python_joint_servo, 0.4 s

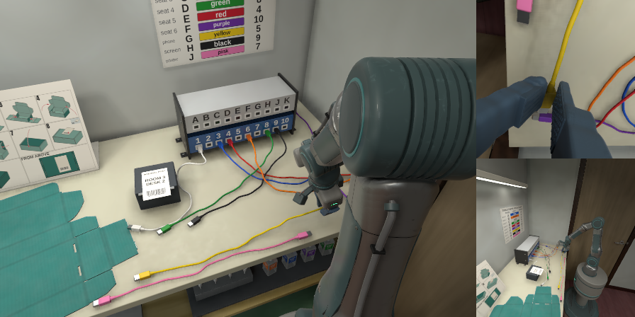R joints 17 4 138 -28 25 96, 395 -165 58, 19 -27 -94, 98 4 19, 12. Torso joints 35. Base. Camera -94 175 724, 73 -15 -67, -22 -97 -2
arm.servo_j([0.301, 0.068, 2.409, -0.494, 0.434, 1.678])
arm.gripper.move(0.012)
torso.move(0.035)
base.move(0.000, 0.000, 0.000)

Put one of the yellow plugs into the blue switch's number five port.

arm.servo_j([0.257, 0.021, 2.281, -0.281, 0.547, 1.310])
arm.gripper.move(0.006)
